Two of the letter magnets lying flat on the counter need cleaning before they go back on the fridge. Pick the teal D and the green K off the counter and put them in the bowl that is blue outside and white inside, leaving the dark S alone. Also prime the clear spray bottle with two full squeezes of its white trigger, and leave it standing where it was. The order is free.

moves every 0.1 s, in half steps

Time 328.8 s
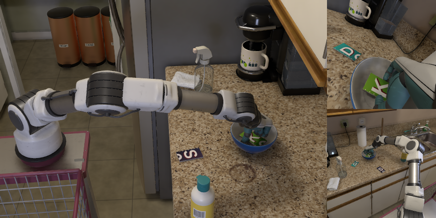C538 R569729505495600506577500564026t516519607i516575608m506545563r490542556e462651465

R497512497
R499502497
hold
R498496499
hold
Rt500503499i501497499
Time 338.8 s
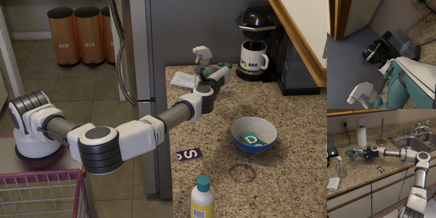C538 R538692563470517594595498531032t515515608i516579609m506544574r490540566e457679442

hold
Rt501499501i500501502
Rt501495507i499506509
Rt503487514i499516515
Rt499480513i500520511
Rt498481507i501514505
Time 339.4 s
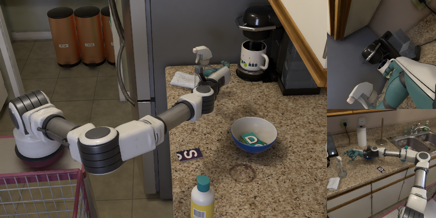C538 R538693563470518594595498531060t516497623i515600624m506544574r490540566e457679442

Rt499488501i501508500
Rt499495499
Rt500497499
hold
R497498503t500510501i500491501
R491502522t500517502i500483502
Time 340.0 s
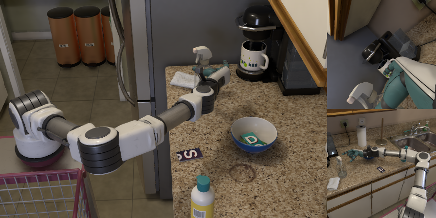C538 R538693564470518594595498531067t515490623i515602625m506544574r490540566e457679442

R485506543502500501500t500513501i500488501
R481508553t500506501i500495501m500500499r500500499
R482506549t500503500i500497500m500499500r500499500
R485504537t500504500i500497500m500500499r500499500
R488502530t500508500i500493500m500500498r500500498
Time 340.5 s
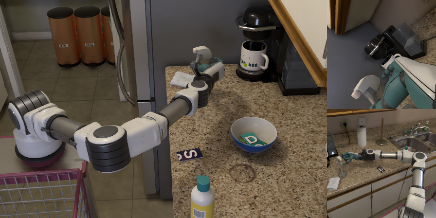C538 R534695575470517594595498531045t515505625i515588626m506543574r490540566e462681446

R492500514t499500500i500501500m500500501r500501500
Rt500504500i500496500m501500500r500501500
R499496497t500497499i500503499m500500501r500500501
hold
Rt500503500i500496500
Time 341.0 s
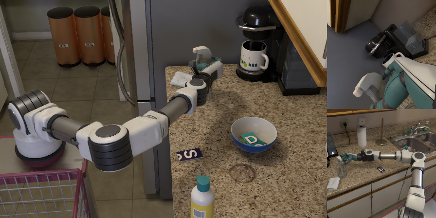C538 R534696578470517594595498531043t515507624i515587625m506543574r490540566e463681447

Ri500494500
Rt500505500
Rt500504500i500495500
Rt500499500i500495500
Rt500498500i500495500
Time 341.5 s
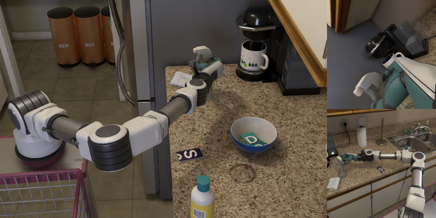C538 R534696578470517594595498531034t515511624i515578625m506543574r490540566e462681447

Ri500495500
Ri500495500
R496496499i500495500
Rt500507500i500495499
Rt501518499i502486497m500500497r500500498
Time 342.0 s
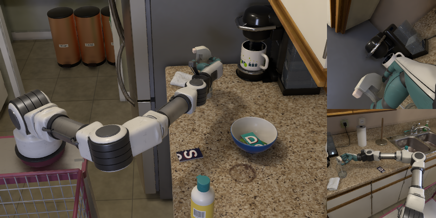C538 R534695578470517594595498531033t515510624i515573625m506543574r490540566e462681446

Rt502528495i503477493r500500497
Rt501528495i503474492m500500497r500500497
Rt502527494i503472491m500500497r500500497
Rt503525494m500500497r500500497
Ri504475492m500500497r500500497
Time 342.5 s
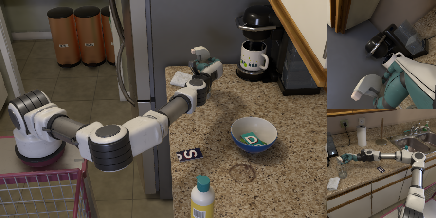C538 R533696578470517594595498531020t514519624i515566624m506543569r490540561e462681446

Rt503517497i503483496m500500497r500501497
Rt503509499i501490498m500500497r500501497
Rm500500497
R499494497t502511498r500501498
R499494497t502514498m500501498
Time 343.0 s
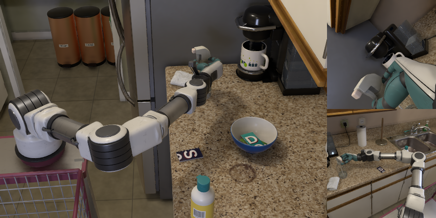C538 R534695578470517594595498531026t515515625i515569626m506543564r490542557e462681446

hold
Rt502516498i501486497m500501499r500501499
Ri502485496
Rt502517498r500501500
Ri503484496
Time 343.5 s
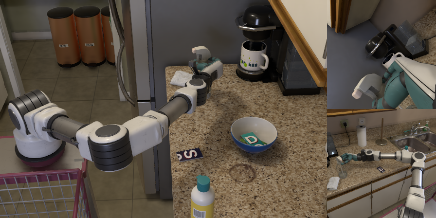C538 R534695578470517594595498531027t514515624i515569625m506545563r490543555e462681447

Rt503518497i502484495
Rt503518497i502483495
Rt503519497
Rt503521496i503481495
Rt504524495i504479493
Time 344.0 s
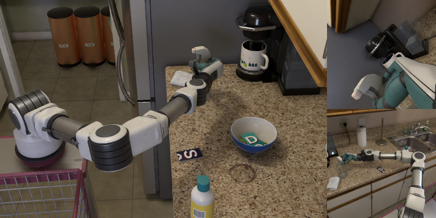C538 R534695578470517594595498531025t514517624i515568625m506545563r490543556e462681446

Rt504526494i504476492
Rt504526493i504475491
hold
Rt503516497i503484495
Rt501504500i501496499
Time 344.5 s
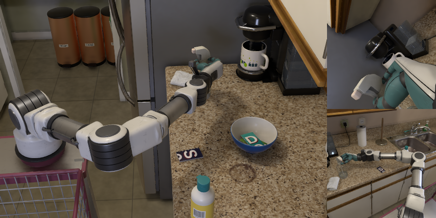C538 R534695578470517594595498531021t514519624i515567625m506545563r490543556e462681446

Rt500498500i500501500
Rt500499500i500502500
Rt499499499i500504499m500500501r500499501
Rt500497500i501509500m500499505r500498505
Rt500497500i501509500m500498507r500497506
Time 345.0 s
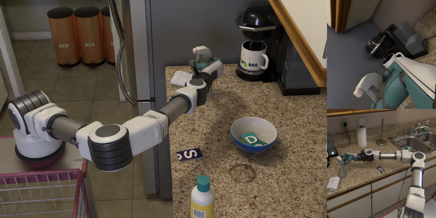C538 R534695578470517594595498531036t514510624i515577625m506544565r490542558e462681447

Ri500506500m500499507r500498506
Rt500503500i500501500m500500506r500499505
Ri500499500
Rr500500502
Rm500500501
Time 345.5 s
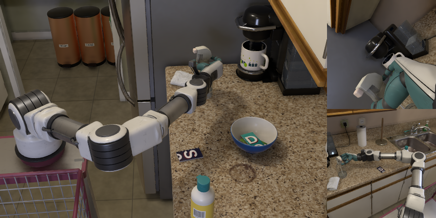C538 R534695578470517594595498531037t515510624i515582625m506543573r490540565e462681447

Rr500500501
Rt501500500i500495500
hold
Ri500495500
Ri500495500
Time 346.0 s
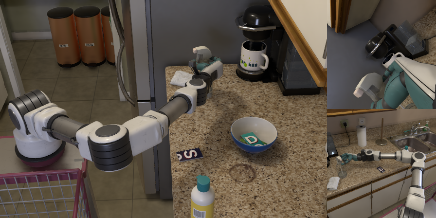C538 R534695578470517594595498531035t515510624i515577625m506543574r490540566e462681447

Ri500495500
Ri500495500
Rt500507500i501494499
Rt501518498i502485496m500500498r500500498
Rt502528495i503476493m500500497r500500497
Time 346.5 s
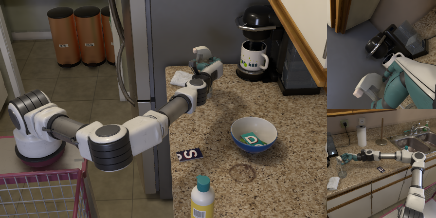C538 R534695578470517594595498531031t515512624i515573625m506543573r490540566e462681447

Rt502528495i503474493m500500497r500500497
Rt502527494i503474492m500500497r500500497
Rt503525494i503475492m500500497r500500497
Rm500500497r500500497
Rt503518497i503483496m500500497r500501497
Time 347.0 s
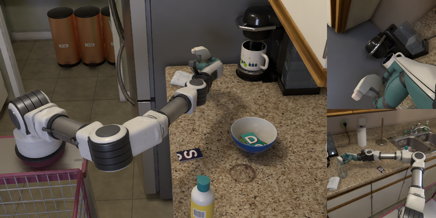C538 R534695578470517594595498531020t514519624i515566624m506543568r490540560e462681447

Rt503521496i503480494m500500497r500501497
Rt502514497i502486496m500500499r500500499
Rt500504499i500496499m500500501r500499501
Rt500499500i500501500m500500502r500499502
Rt499500500i500502500
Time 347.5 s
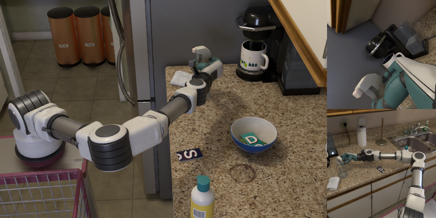C538 R533695578470517594595498531030t515512624i514572626m506543567r490540559e462681446

Rt499500499i500504499m500500502r500500501
Rt500493499i501513499m500500504r500500503
Rt500492500i501515500m500500505r500500505
Ri501510500m500500504
Rt500501500i500502500m500500503r500500503
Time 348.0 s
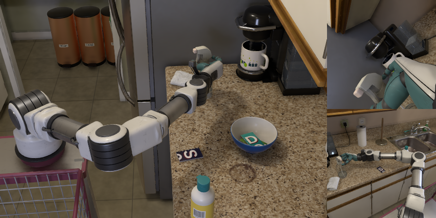C538 R534695578470517594595498531046t515504624i515588625m506543572r490540564e462681447

Ri500498500
R498496495
R502494486
R507490466
R517484438
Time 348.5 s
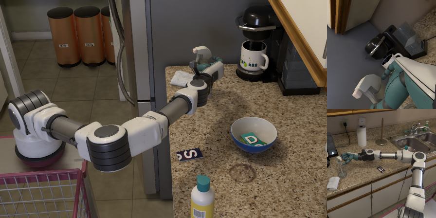C538 R534695575470517594595498531043t515507624i515586625m506543574r490540566e461680445

R523482417
R526482409
R519484426
R512488455
hold
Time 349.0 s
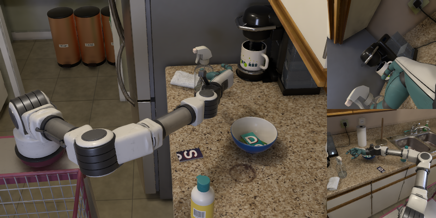C538 R540691557470517594595498531043t515507624i515586625m506543574r490540566e455679440

hold
R496498499
hold
hold
R499496497
